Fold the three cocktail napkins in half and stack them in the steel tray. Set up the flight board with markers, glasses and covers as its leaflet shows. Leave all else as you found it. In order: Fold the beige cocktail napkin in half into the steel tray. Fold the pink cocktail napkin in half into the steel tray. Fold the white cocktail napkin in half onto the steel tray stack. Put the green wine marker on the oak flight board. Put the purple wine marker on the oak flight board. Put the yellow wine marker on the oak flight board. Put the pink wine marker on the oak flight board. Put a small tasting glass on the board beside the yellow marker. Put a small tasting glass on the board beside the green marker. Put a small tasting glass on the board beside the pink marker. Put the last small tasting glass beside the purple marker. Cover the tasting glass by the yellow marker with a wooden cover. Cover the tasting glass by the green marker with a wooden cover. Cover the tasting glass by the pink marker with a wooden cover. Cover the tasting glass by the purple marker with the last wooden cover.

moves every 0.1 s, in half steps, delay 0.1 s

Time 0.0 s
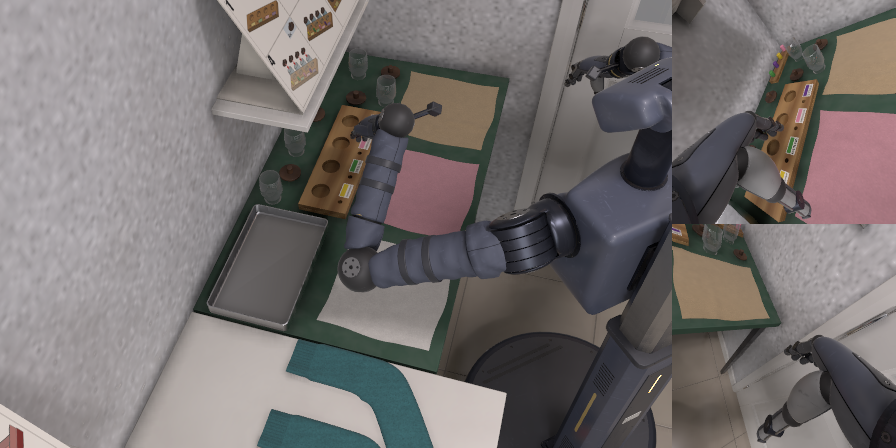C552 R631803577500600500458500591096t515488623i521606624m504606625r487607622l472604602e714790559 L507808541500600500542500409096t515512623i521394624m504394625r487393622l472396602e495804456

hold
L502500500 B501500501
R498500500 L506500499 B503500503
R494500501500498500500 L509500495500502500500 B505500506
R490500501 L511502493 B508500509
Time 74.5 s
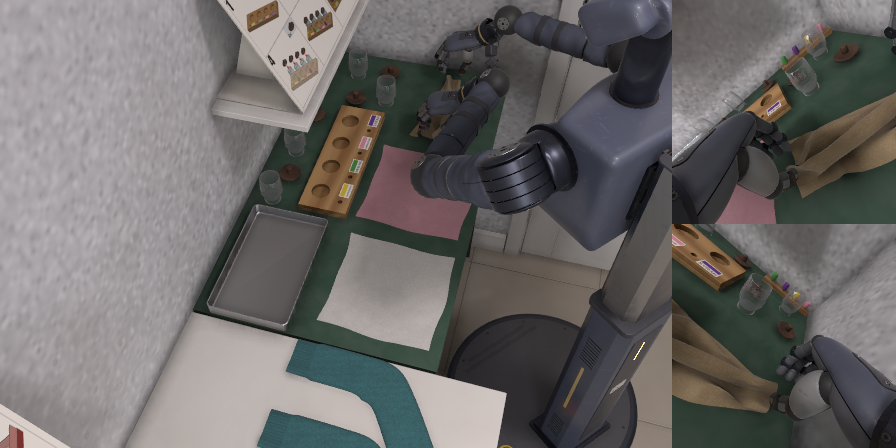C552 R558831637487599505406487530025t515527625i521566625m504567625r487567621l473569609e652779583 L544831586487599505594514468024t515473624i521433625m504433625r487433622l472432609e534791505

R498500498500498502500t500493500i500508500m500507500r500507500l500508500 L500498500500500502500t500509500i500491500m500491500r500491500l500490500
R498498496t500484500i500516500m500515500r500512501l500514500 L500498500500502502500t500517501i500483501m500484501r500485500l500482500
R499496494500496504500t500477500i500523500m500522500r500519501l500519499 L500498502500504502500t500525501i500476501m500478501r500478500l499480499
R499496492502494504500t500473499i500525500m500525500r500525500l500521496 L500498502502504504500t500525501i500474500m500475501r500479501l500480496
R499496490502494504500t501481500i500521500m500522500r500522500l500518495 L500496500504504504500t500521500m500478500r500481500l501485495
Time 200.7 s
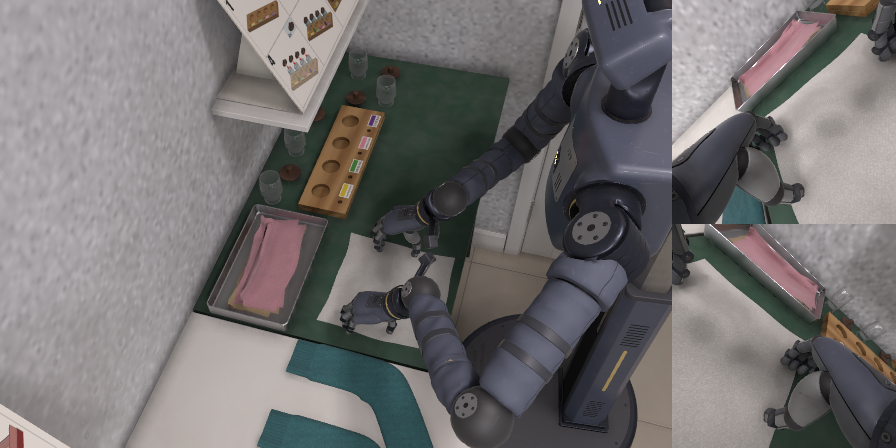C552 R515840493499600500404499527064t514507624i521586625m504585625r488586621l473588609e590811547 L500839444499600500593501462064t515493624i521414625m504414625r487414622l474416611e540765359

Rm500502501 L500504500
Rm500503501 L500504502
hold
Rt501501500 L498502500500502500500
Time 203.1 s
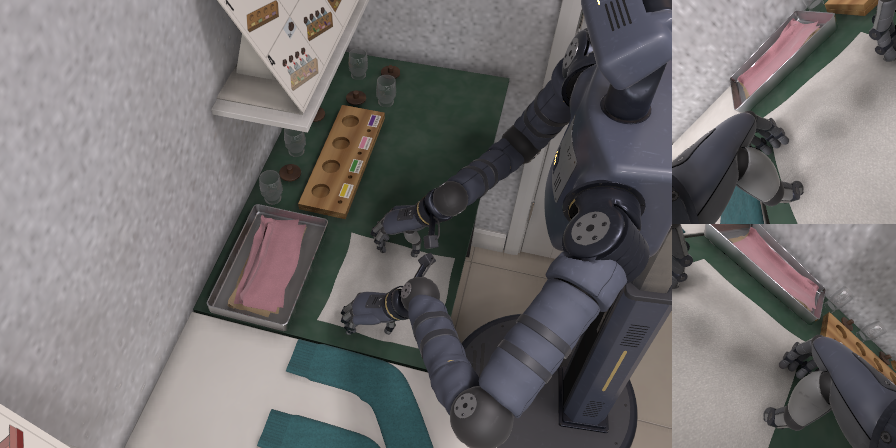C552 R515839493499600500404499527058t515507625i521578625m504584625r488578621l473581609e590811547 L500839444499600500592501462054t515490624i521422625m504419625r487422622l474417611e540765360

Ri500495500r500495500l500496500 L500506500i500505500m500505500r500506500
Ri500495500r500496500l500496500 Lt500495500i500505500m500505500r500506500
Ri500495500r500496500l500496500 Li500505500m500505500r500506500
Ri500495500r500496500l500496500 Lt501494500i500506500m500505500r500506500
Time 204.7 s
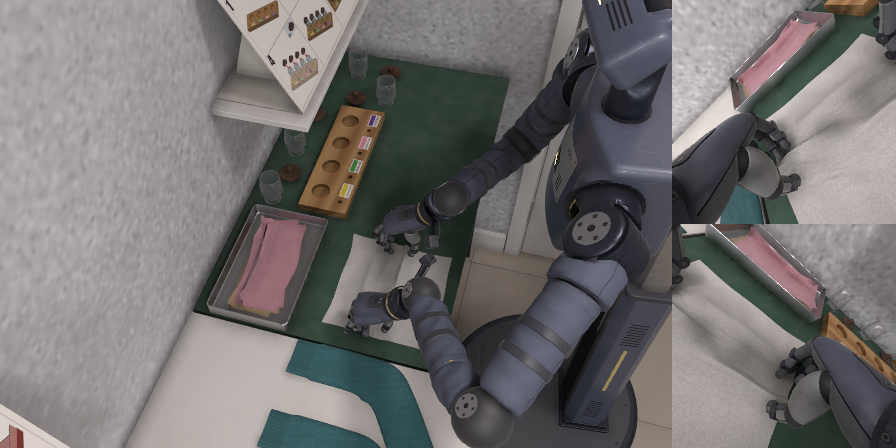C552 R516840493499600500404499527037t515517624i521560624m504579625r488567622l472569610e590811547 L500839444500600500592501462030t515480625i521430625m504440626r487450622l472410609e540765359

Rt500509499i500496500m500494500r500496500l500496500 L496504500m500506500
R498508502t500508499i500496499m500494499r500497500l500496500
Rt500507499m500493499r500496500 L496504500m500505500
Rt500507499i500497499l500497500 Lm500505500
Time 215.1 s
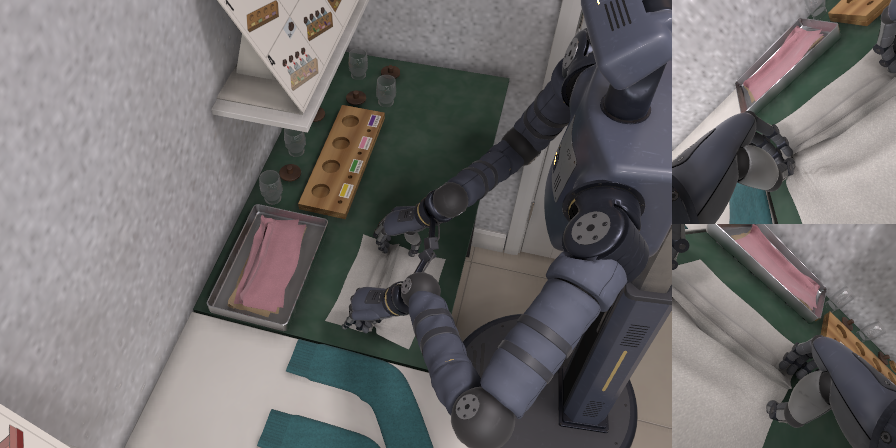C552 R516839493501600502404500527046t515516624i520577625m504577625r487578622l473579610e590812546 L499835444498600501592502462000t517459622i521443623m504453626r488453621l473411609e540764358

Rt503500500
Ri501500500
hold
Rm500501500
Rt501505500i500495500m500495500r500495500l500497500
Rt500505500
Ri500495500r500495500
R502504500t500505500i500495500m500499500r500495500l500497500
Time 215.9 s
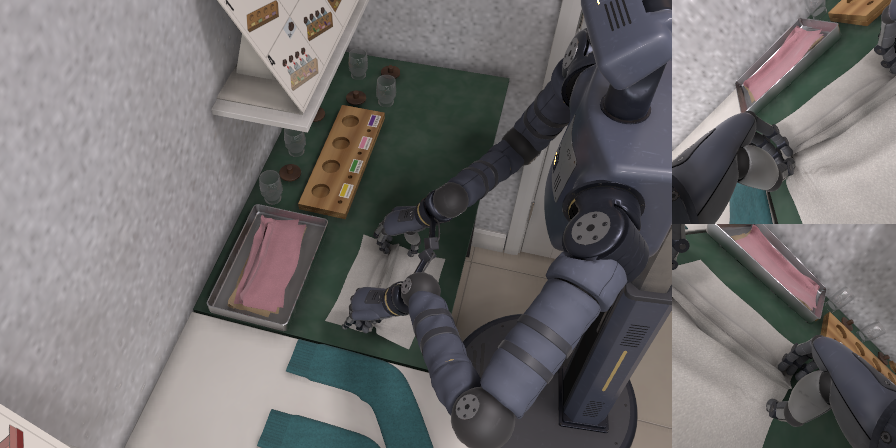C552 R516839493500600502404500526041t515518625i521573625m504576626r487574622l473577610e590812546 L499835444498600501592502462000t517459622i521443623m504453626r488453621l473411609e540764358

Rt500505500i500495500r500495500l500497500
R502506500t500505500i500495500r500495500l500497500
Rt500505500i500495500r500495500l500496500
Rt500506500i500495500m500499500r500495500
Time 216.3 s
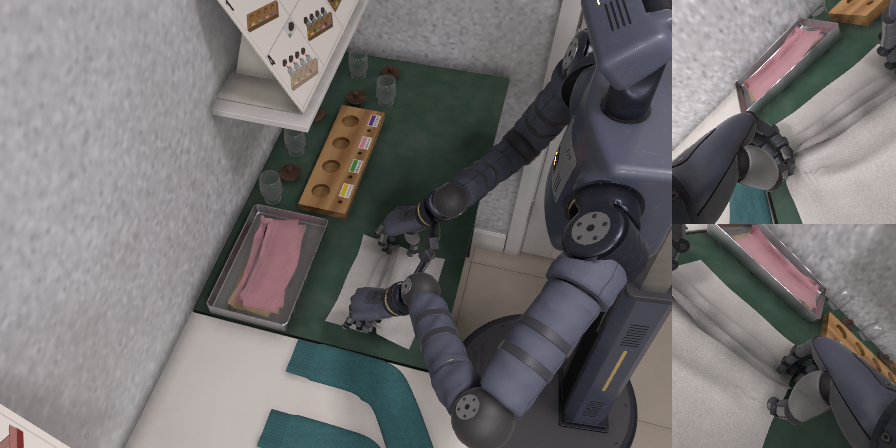C552 R516839492500600502404500527036t515521625i521568625m504577626r487568622l473574610e590812546 L499835444498600501592502462000t517459622i521443623m504453626r488453621l473411609e540764358

Rt500507500i500495500r500495500l500496500
Rt500508499i500495500r500495500l500495500
Rt500503499i500495500r500495500l500495500
Rt500502499i500495500r500495500l500494500
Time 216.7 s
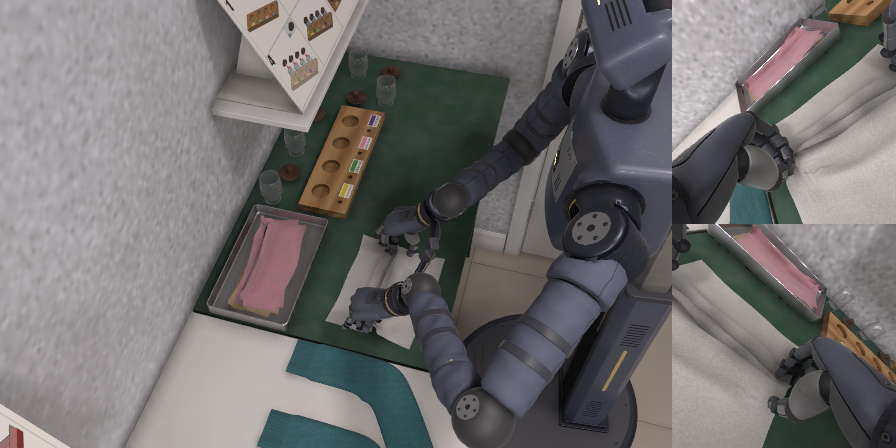C552 R516839492501600501404501527032t515522625i521562625m504577626r487562622l472568610e590812546 L499835444498600501592502462000t517459622i521443623m504453626r488453621l473411609e540764358

Ri500495500r500495500l500494500
Ri500494500r500494500l500494500
Ri500494500r500494500l500494500
Rt500501500i500496500m500499500r500497500
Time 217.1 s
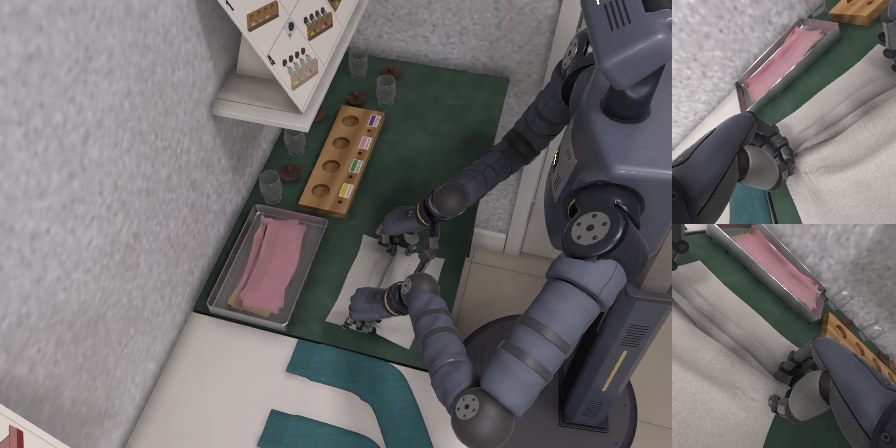C552 R516839493500600501404500527028t515524624i521558626m504576626r487555622l472561610e590812546 L499835444498600501592502462000t517459622i521443623m504453626r488453621l473411609e540764358

Rt500506499i499496498m500497499r500505500l500501499
Rt501511498i499493497m500496499r500506500
R504506500t500505500i500496499m500495500r500494500l500494500
Rt500503501i500499500r500494500l500496500
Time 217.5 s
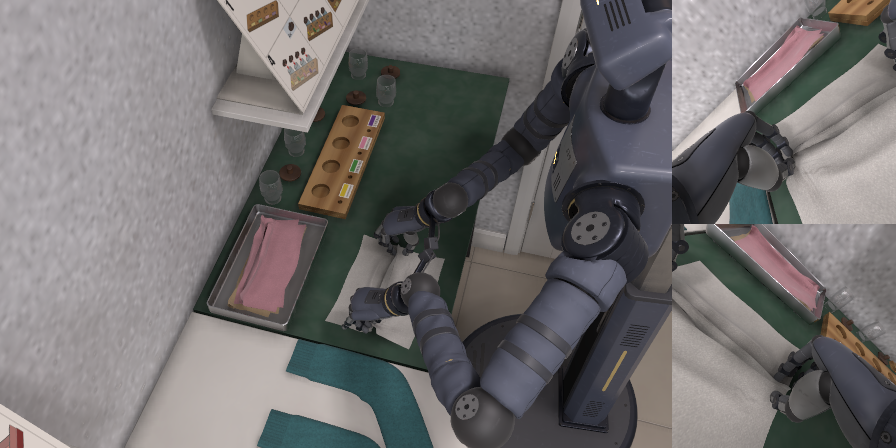C552 R516839493500600501404500527018t515531623i521555625m504572625r487558622l472560609e590812546 L499835444498600501592502462000t517459622i521443623m504453626r488453621l473411609e540764358

Rt499501501m500496500r500494499l500495500
Rt500504500m500495500r500495499l501494500
R502506500t500505500m500495500l500495500
Rt500505500m500495500l501495500
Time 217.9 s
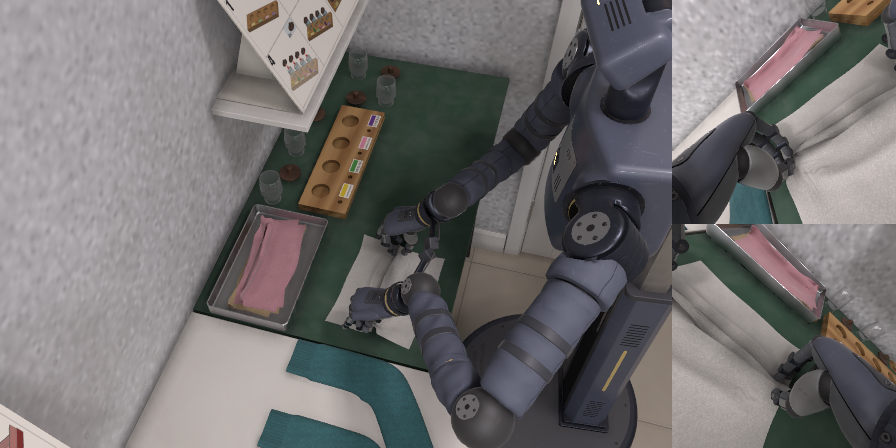C552 R516839493500600501404500527013t515533624i521555626m504567625r487549621l472553610e590812546 L499835444498600501592502462000t517459622i521443623m504453626r488453621l473411609e540764358

Rt500504500m500495500
Rt500505500m500495500
Rt500505500m500495500
Rt500505500m500495500
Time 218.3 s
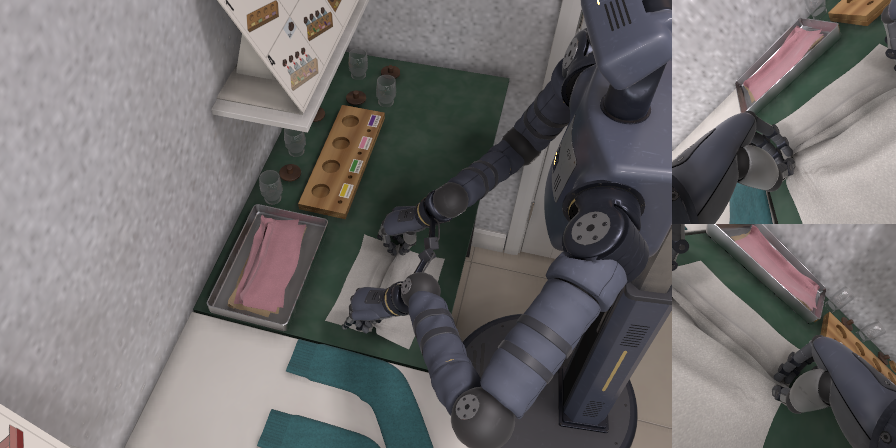C552 R516839493500600501404500527006t515537625i521555626m504561625r487547621l473549609e590812546 L499835444498600501592502462000t517459622i521443623m504453626r488453621l473411609e540764358

Rt500506500m500495500
Rt500507499m500495500
Rt500505499m500495500
Rt500502499m500495500
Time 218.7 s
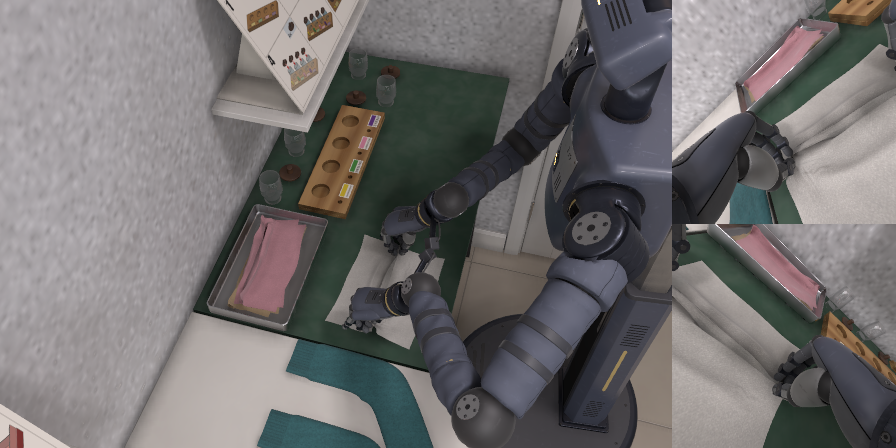C552 R516839492501600501404500527001t515540626i521556626m504556626r487547621l473549609e590812546 L499835444498600501592502462000t517459622i521443623m504453626r488453621l473411609e540764358

Rm500494499
R500506502m500493499
Rt500505498i500497499m500498499
Rt501510497i500495498m501498498
Rt501515496i500493498m501497498
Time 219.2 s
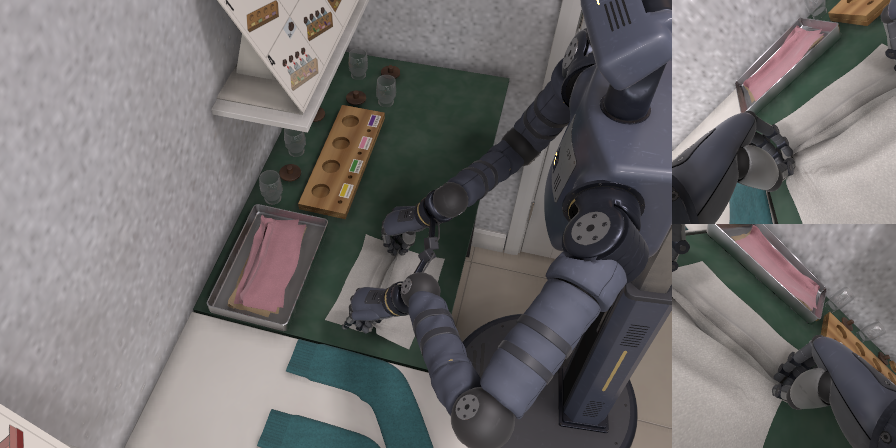C552 R516839492501600501404500527000t515538625i521555626m504552626r487547621l473549609e590812546 L499835444498600501592502462000t517459622i521443623m504453626r488453621l473411609e540764358

Rt501516495i500493498
Rm500495498
hold
Ri499493497
R500508502
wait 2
R500506502
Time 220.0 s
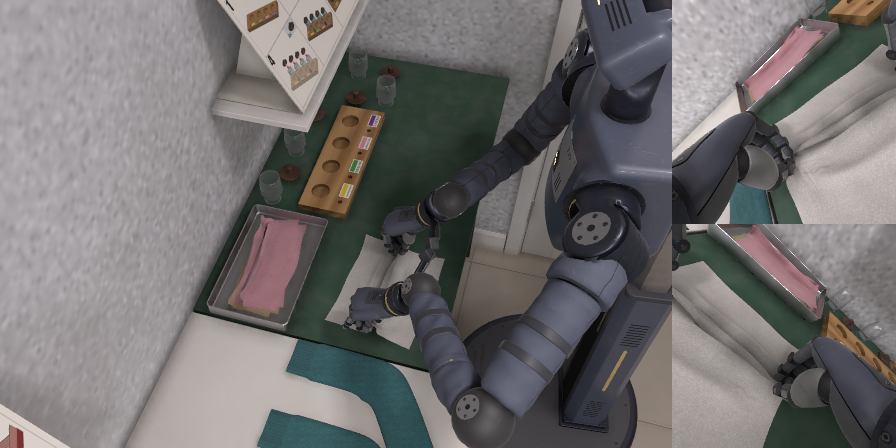C552 R516839492501600501404500527000t515540625i521555626m504554626r487547621l473549609e590812546 L499835444498600501592502462000t517459622i521443623m504453626r488453621l473411609e540764358

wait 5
R500504502 L498498500
R500500502500500500500
R500496502500500502500 L500496500
R500490502 L500494500
R502482500500500502500 L500492500500500502500
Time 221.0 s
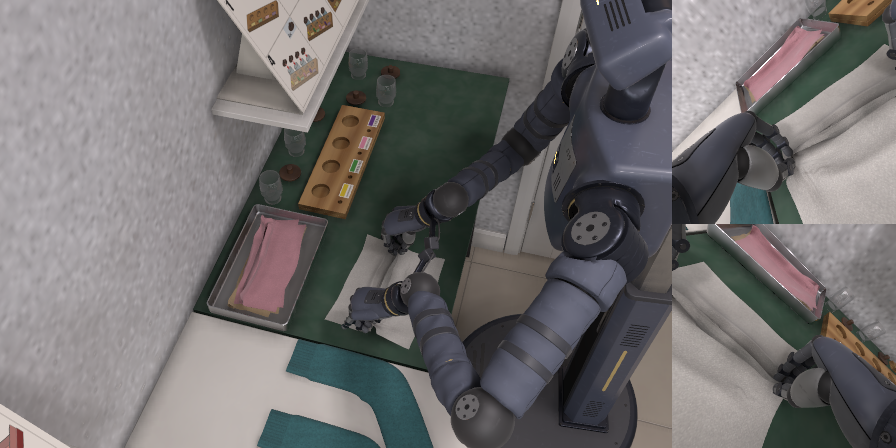C552 R516839493500600501404500526000t515541625i521554626m504554626r487547621l473549609e590812546 L499834444498600501592502462000t517459622i521443623m504453626r488453621l473411609e540764358

R500478500500500504500 L502492498
R498478500 L502492498
R498478502500500502500 L500492498
R500480500500500502500 L498492500
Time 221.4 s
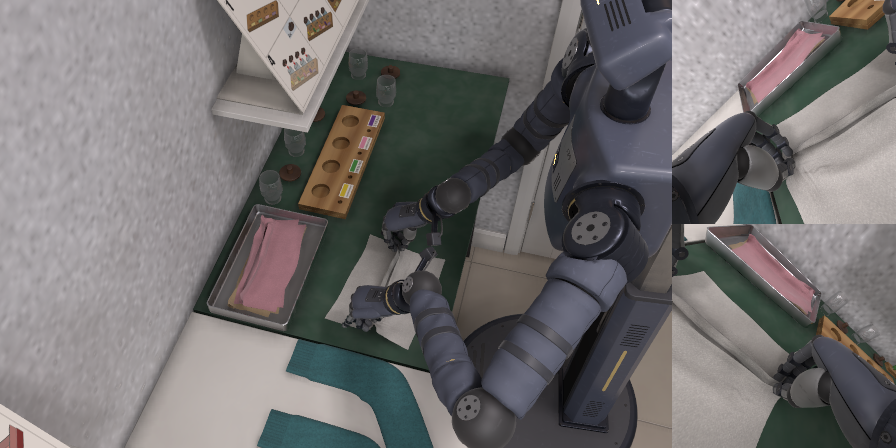C552 R516835493498600501404498526000t515541625i521554626m504554626r487547621l473549609e589812546 L499833444498600501592503462000t517459622i521443623m504453626r488453621l473411609e541763358

R500484500 L500494500500498502500
R500490500500500502500 L502494500
R500492500
R500496500 L500498500
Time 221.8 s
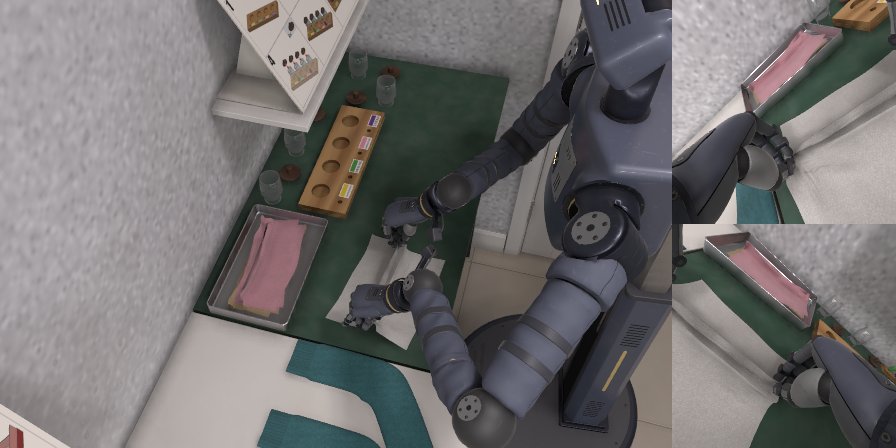C552 R516832493497600501404497526000t515541625i521554626m504554626r487547621l473549609e589811546 L499831444497600501593503462000t517459622i521443623m504453626r488453621l473411609e541763357

hold
hold
hold
R498502500
R496502502
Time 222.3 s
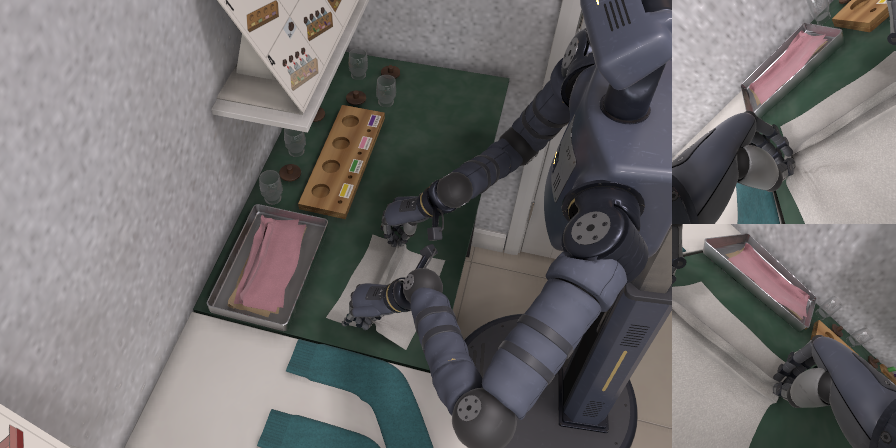C552 R516831493497600501404497526000t515541625i521554626m504554626r487547621l473549609e588811546 L499831444497600501593503462000t517459622i521443623m504453626r488453621l473411609e541762357

R492504503
R487508505
R485510504
R483510504
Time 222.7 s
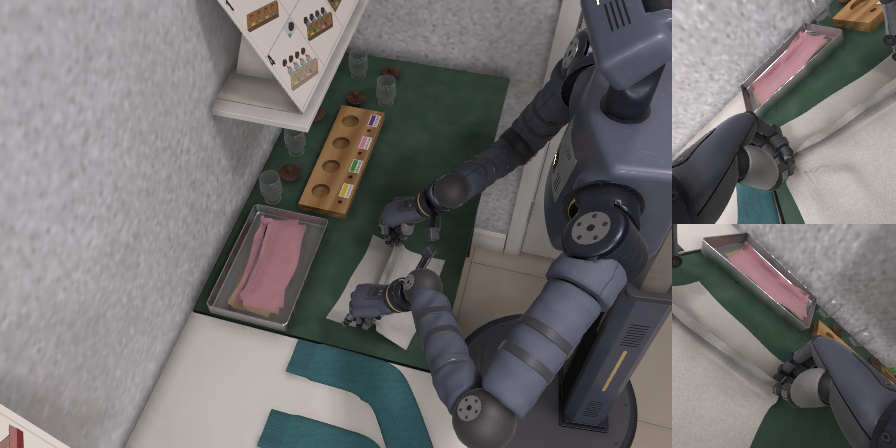C552 R514832493497600501404497527000t515541625i521554626m504554626r487547621l473549609e588811546 L499831444497600501593503462000t517459622i521443623m504453626r488453621l473411609e541762357

R483512504
R486514502
R488514503
R490516503
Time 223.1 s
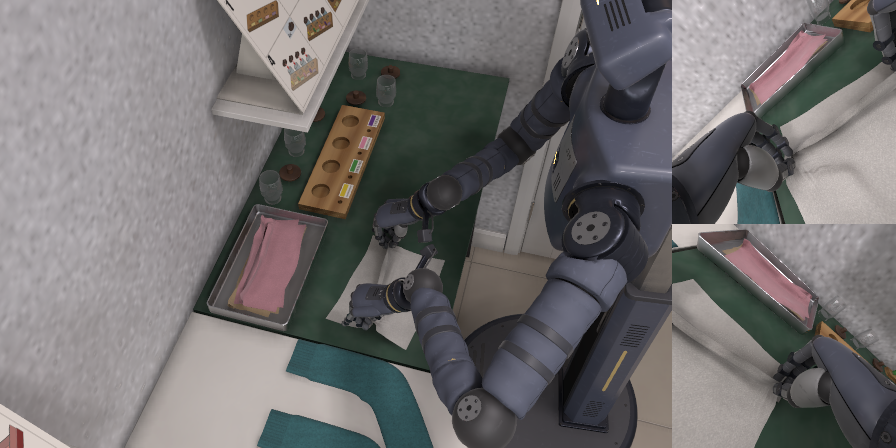C552 R511835494497600501404497526000t515541625i521554626m504554626r487547621l473549609e587811546 L499831444497600501593503462000t517459622i521443623m504453626r488453621l473411609e541762357

R492516503
R494514501
R496510502
R498508500
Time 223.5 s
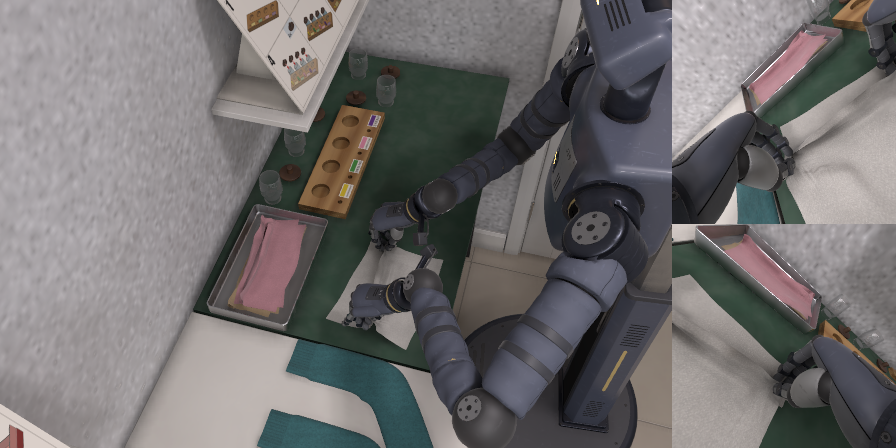C552 R509838494497600501404497526000t515541625i521554626m504554626r487547621l473549609e587811546 L499831444497600501593503462000t517459622i521443623m504453626r488453621l473411609e541763357

hold
hold
hold
R500500500498500496500t501511496i499496498m500497498r500503501l499502500
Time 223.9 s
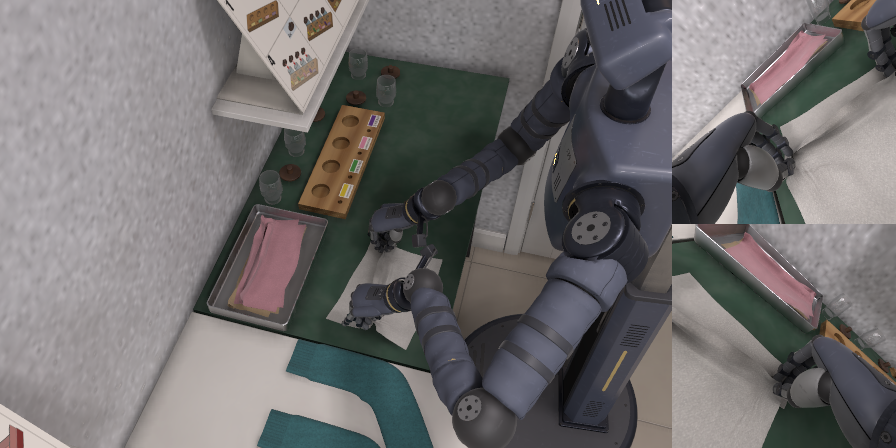C552 R508839494497600501404497526000t515541625i521554626m504554626r487547621l473549609e587811546 L499831444497600501593503462000t517459622i521443623m504453626r488453621l473411609e541762357

R502498500499500494500t500497499i500507500m500508500r500508501l497512502
R502494498497500490500t500481500i500515500m500518500r499522501l498525501e486496500
R502494496497500488500t500474500i500520500m500523500r500530501l500526500
R502494498497500490500t500478500i500517500m500516499r501522499
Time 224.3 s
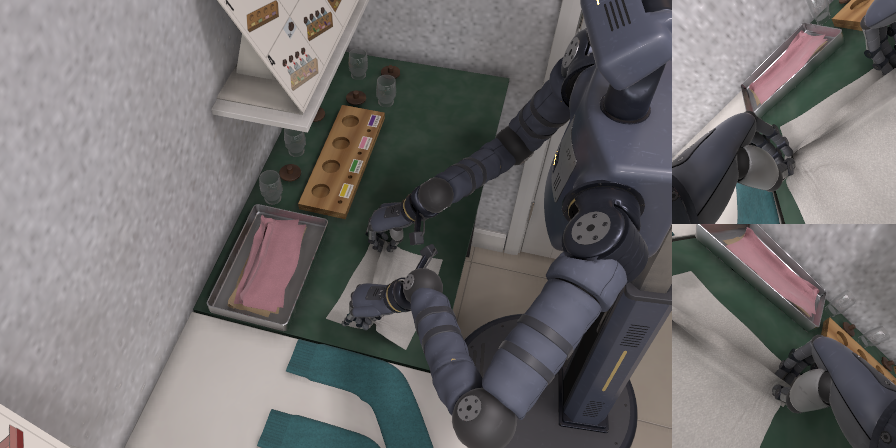C552 R509838494502600499404503526016t515533625i521564625m504565626r487561623l470566611e586811546 L499831444497600501593503462000t517459622i521443623m504453626r488453621l473411609e541763357

R502496498497500494500m500508499r501511499
R502496498498500496500l501504499
R500498500r500501500
hold
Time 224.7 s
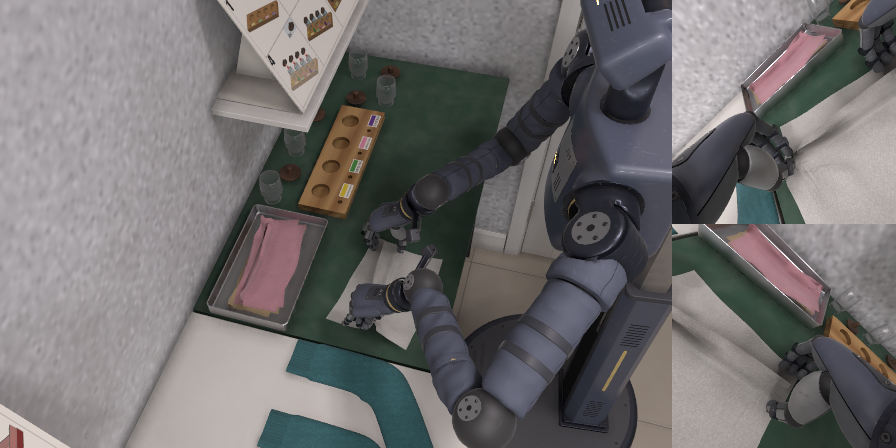C552 R510837494507600498404508526045t515516624i521577625m504577625r487577622l472579610e584810545 L499831444497600501593503462000t517459622i521443623m504453626r488453621l473411609e541763357

hold
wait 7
R500504500
R500508500
R500512500500500502500
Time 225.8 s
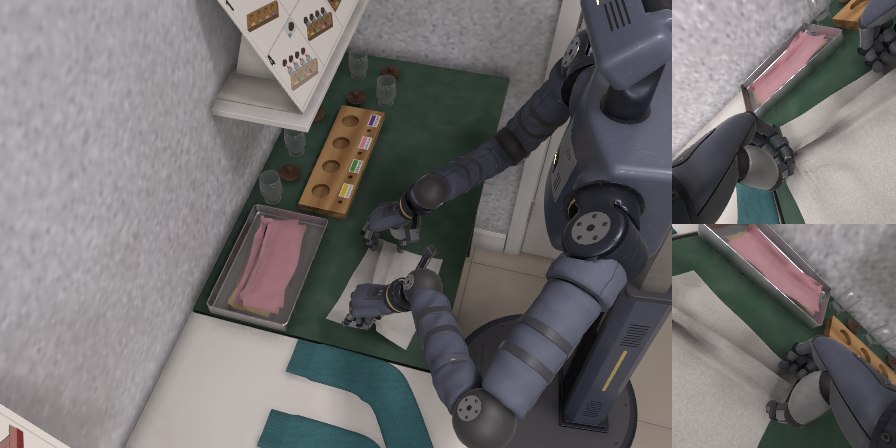C552 R509838494507600498404508526046t515516624i521577625m504577625r487578622l472580609e584810545 L499831444497600501593503462000t517459622i521443623m504453626r488453621l473411609e541763357

R500512500
R502510500
hold
R502508500i500501500m501501500
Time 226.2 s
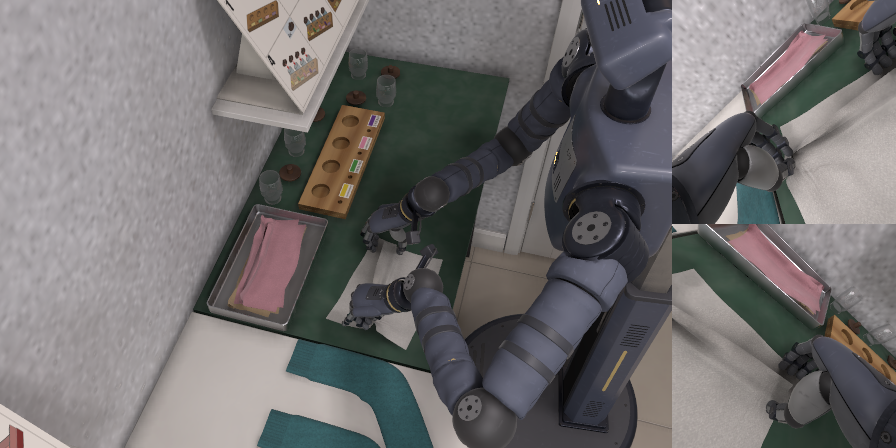C552 R509839494506600498404506526045t515516624i521576625m503576625r487578622l472580609e585810545 L499831444497600501593503462000t517459622i521443623m504453626r488453621l473411609e541762357

R502506500m501501501
R502506500m501502501
hold
Ri500502501
hold
hold
R500506500m500502501
hold
R500504500
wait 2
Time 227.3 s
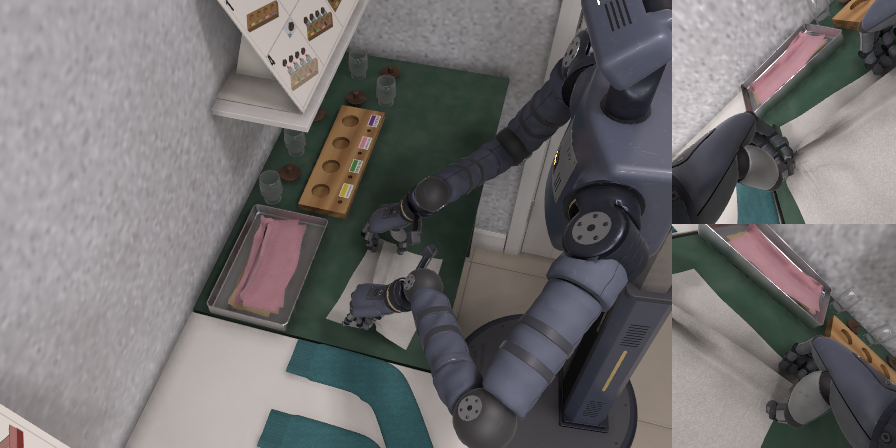C552 R509839494506600498404506526046t515516624i521577626m504577625r487578622l472580609e585810545 L499831444497600501593503462000t517459622i521443623m504453626r488453621l473411609e541763357

Ri499502500
R498506502
R494506501
R488504503i500502500
R483506504m500503501
R479506506i501503500m500504501
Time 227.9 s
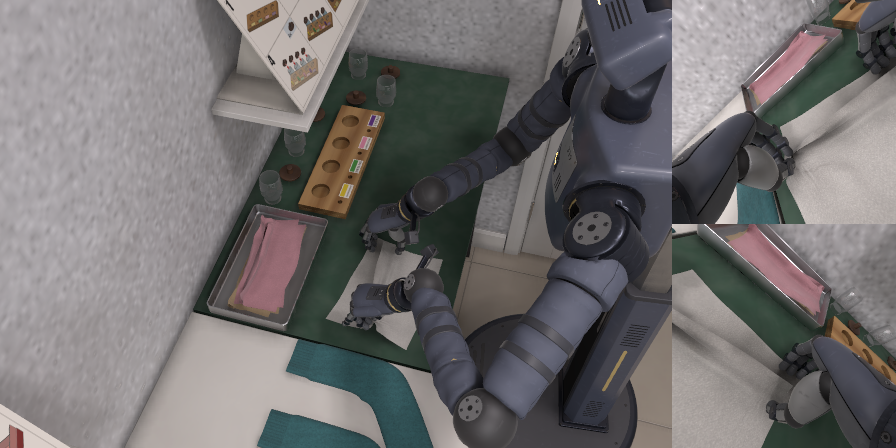C552 R508839494506600498404506526045t515516624i520576625m504576625r487578622l472580609e584810545 L499831444497600501593504462000t517459622i521443623m504453626r488453621l473411609e541763357

R477506506500500498500i501505500
R475506505m500506501
R475506505
R475506505i500506501m500507502
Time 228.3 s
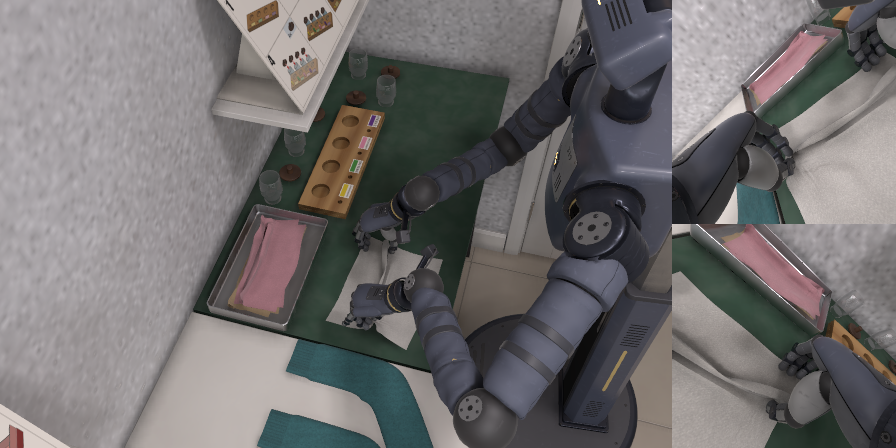C552 R504839495506600498404507526044t515516624i521575625m504575625r487578622l472580609e581809544 L499831444497600501593504462000t517459622i521443623m504453626r488453621l473411609e541763357

R475506505i500506501m500507502
R475506505500500498500i500507501
R475508505m500507501
R477508506m500508501
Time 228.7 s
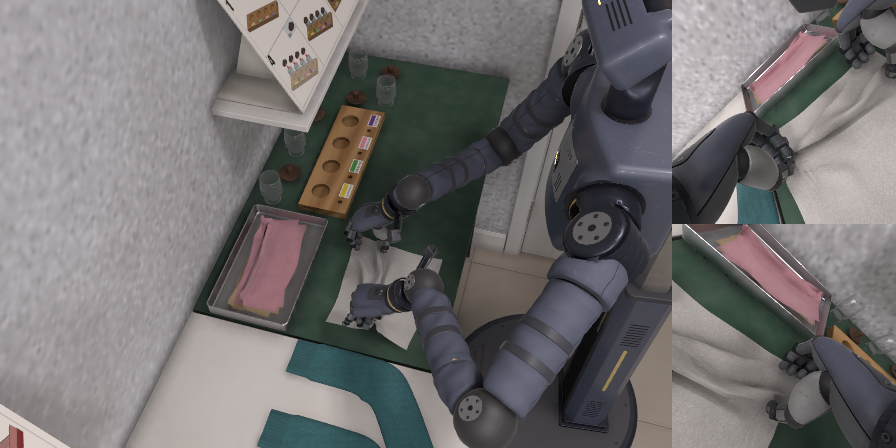C552 R499839495507600498404507526045t515516624i521576625m504576625r487578622l472580609e578808543 L499831444496600501593504462000t517459622i521443623m504453626r488453621l473411609e541763357

R481508506
R485508504i501507501
R487508505m500506502
hold
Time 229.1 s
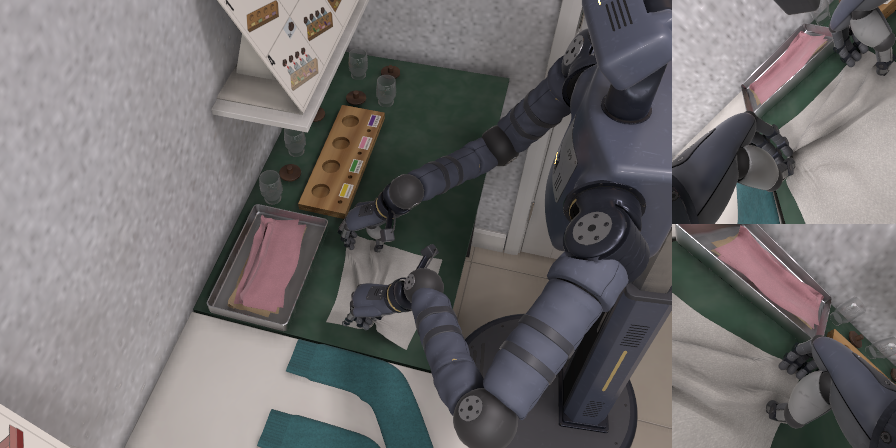C552 R496839496507600499404507526046t515516624i521576625m504578625r487578622l472580609e576807542 L499831444497600501593504462000t517459622i521443623m504453626r488453621l473411609e541763357

hold
R496508502
Ri501507500
Rt500498500i501510500m500508501r500502500l500502500
R498502502
R500496502i501509500m500509501
R504490500500502500500
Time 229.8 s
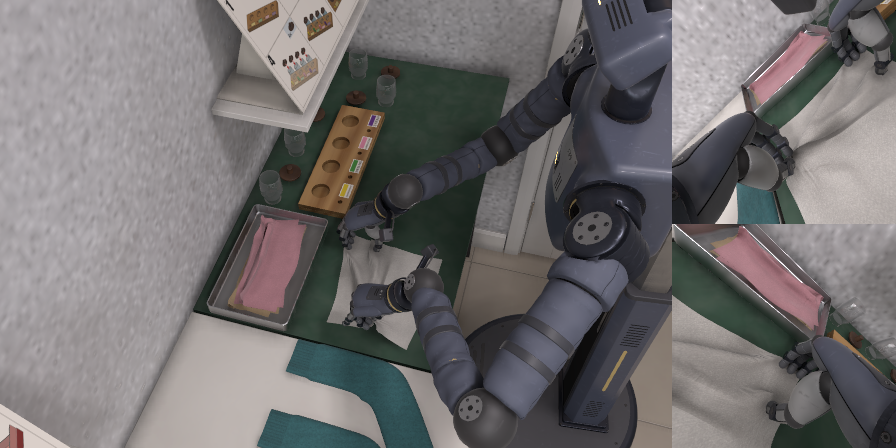C552 R496839496507600499404507526051t515515624i521582626m504580626r487579622l472581609e576807542 L499831444497600501593504462000t517459622i521443623m504453626r488453621l473411609e541763357

R510482499500502504500t500502500i500503500m500502500r500499500l500498500
R523480494501500506500t500507500i499497500m500496499
R533482494t500499500i499497500m500496499r500501500l500501500
R537490492502500504500t500498500i499496500m500495499r500501500
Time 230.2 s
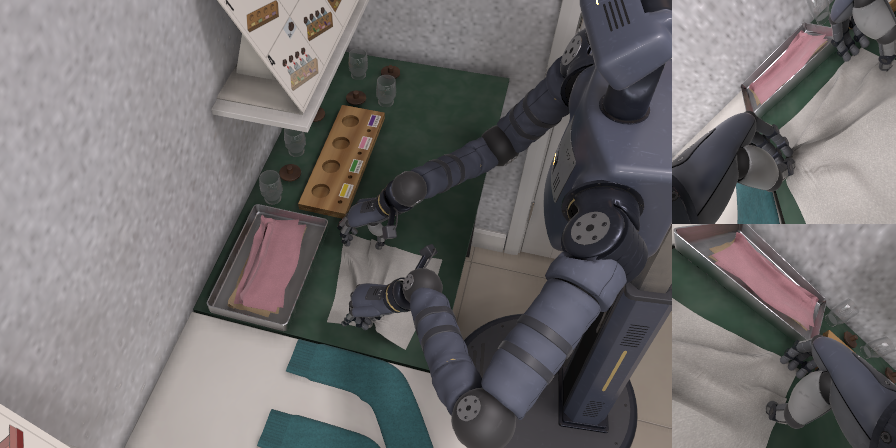C552 R498836496504600499404504527055t515516624i522587626m504585626r487579622l472580609e577808543 L499831444497600501593503462000t517459622i521443623m504453626r488453621l473411609e541763357

R537496494502500504500i500496500
R537502494502500504500i500496500m500497500
R537504494502500504500t500502500i500499500m499500500
R533508494t500507500i500498500m500499500
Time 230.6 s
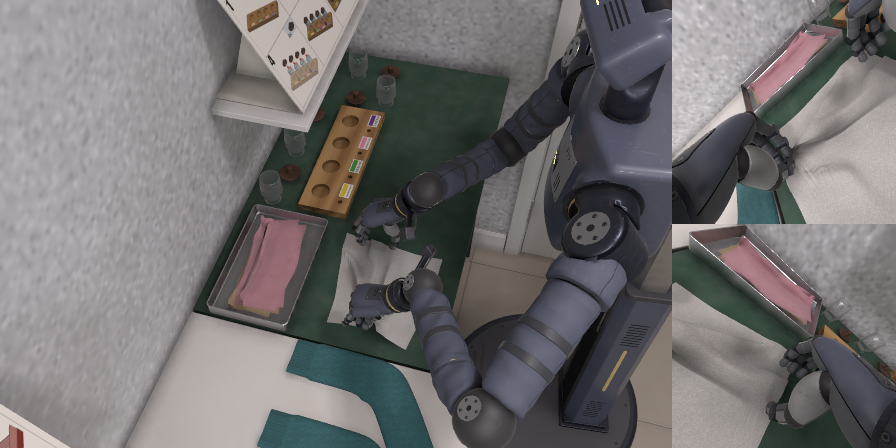C552 R505834494501600500404501527051t515515624i521582626m504580625r487580622l472582609e583810544 L499831444497600501593503462000t517459622i521443623m504453626r488453621l473411609e541763357

R523510494500500502500t500499500
R515512496t500498500
R508512499
hold
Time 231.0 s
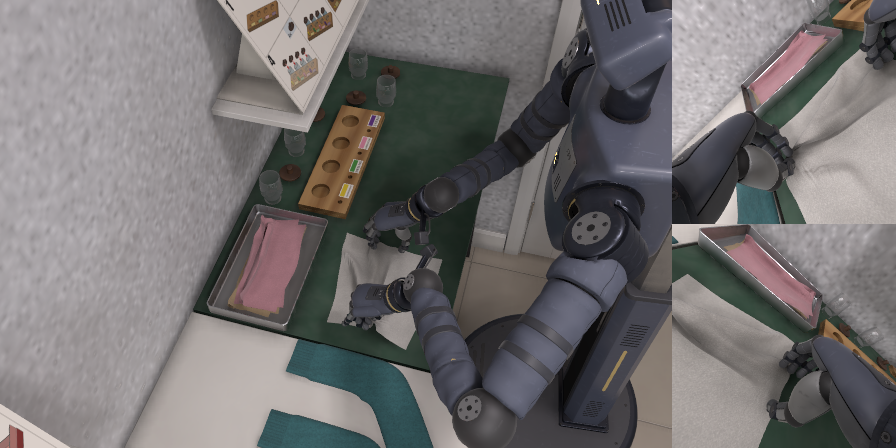C552 R511836493499600500404499527048t515516624i521580626m504579625r487580622l472582609e587811544 L499831444497600501593503462000t517459622i521443623m504453626r488453621l473411609e541763357

R502502500
hold
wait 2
R500506500
R500512500
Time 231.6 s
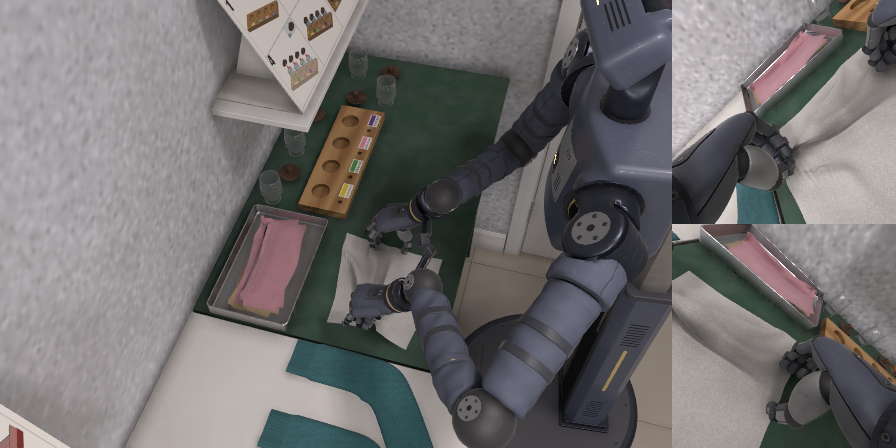C552 R511837493499600500404499527049t515515624i521580626m504579625r487580622l472582609e588811545 L499831444497600501593503462000t517459622i521443623m504453626r488453621l473411609e541763357

R500516500502500502500
R500516500
R500512500
hold
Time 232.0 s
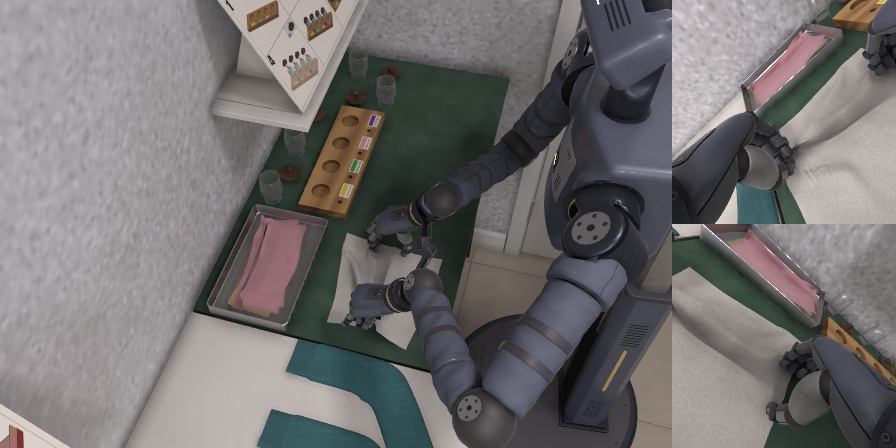C552 R511839493498600501404498527050t514514624i521580626m504579625r487580622l472582609e589812545 L499831444497600501593503462000t517459622i521443623m504453626r488453621l473411609e541762357

R502510502
R502508502
R500506502t501499501
Rt501499501
